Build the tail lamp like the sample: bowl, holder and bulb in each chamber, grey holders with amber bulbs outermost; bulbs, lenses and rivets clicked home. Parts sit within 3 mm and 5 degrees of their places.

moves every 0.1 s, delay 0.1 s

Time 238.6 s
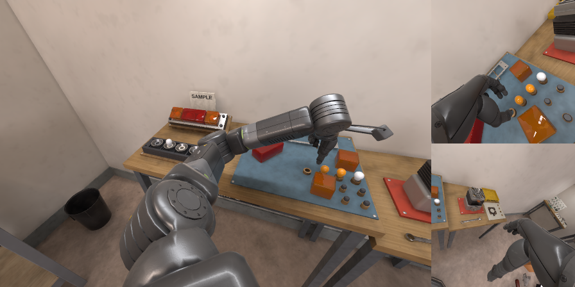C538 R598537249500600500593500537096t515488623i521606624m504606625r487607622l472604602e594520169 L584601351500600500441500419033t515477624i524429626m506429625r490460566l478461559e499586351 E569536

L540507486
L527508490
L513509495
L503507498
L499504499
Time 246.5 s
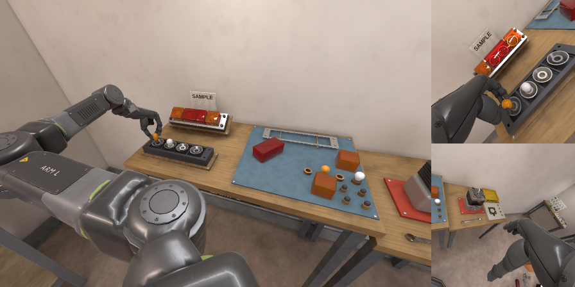C538 R599537249500600500593500537096t515488623i521606624m504606625r487607622l472604602e595520169 L428599399501600500441500419016t514472624i524441626m506441625r490458558l479459553e403549305 E569536

hold
L503498500
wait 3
L502499499
hold
hold
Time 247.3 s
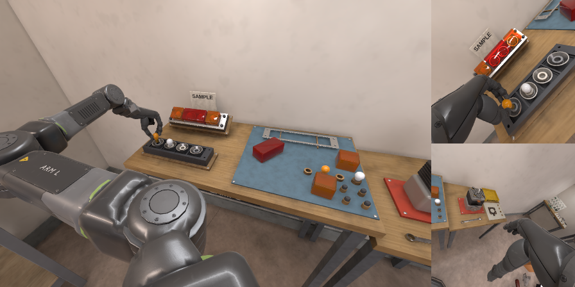C538 R599537249500600500593500537096t515488623i521606624m504606625r487607622l472604602e595520169 L428599400501600500441500419016t514472624i524441626m506441625r490458558l479459553e404549305 E569536

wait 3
L501499501498500498500
L500500501497500496500
L501502501
L500503500
L501504499
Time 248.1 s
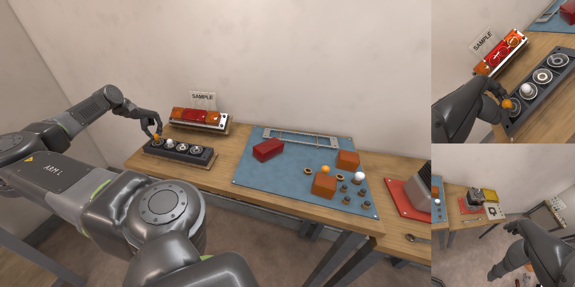C538 R599537249500600500593500537096t515488623i521606624m504606625r487607622l472604602e595520169 L428600400504600497441500419016t514472624i524441626m506441625r490458558l479459553e404550306 E569536

L501504499
L502505499
L501505499
L501505500
L501503500t500497499i500503499
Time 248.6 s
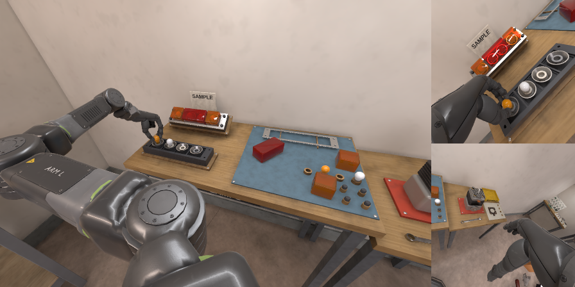C538 R599537249500600500593500537096t515488623i521606624m504606625r487607622l472604602e595520169 L428603400504600497441500419016t514472624i524441626m506441625r490458558l479459553e404552306 E569536

Lt500499500i500501500m500501500
Lt500501500i500499500m500499500
L501499499t500502500i500498500m500498500
Lt500502500i500497500m500497500
Lt500503500i500497500m500496500
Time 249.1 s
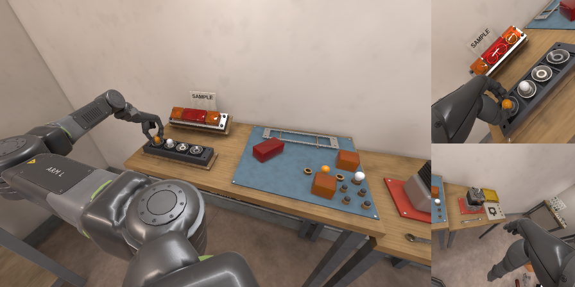C538 R599537249500600500593500537096t515488623i521606624m504606625r487607622l472604602e595520169 L428603400504600497441500419020t514474625i524439626m506439625r490458558l479459553e404552306 E569536

Lt501502500i499495500m500495500r500500502l500500502
Lt501499500i499495499m500496500r500501504l500501504
Lt501497500i500497499
Lr500500504l500500503
Ll500500502
